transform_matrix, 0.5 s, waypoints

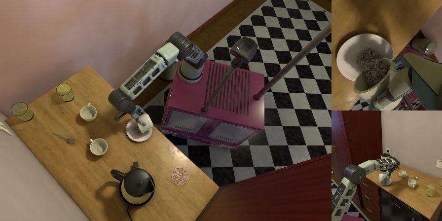R 498 556 84, -81 27 -52, 28 -60 -75, 81, tips 12 -8 104, 17 87 105, 3 85 106, -10 83 102, -23 78 91. Camera 421 997 1151, -3 -45 -89, -97 -20 13
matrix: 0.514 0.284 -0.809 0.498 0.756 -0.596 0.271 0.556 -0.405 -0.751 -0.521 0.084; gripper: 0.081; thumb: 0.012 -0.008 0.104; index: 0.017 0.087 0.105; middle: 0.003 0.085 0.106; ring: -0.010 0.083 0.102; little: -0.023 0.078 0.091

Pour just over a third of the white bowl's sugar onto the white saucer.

matrix: 0.506 0.269 -0.819 0.500 0.748 -0.609 0.263 0.556 -0.428 -0.746 -0.510 0.085; gripper: 0.067; thumb: 0.011 0.044 0.101; index: 0.017 0.058 0.108; middle: 0.003 0.063 0.104; ring: -0.010 0.074 0.103; little: -0.023 0.079 0.090
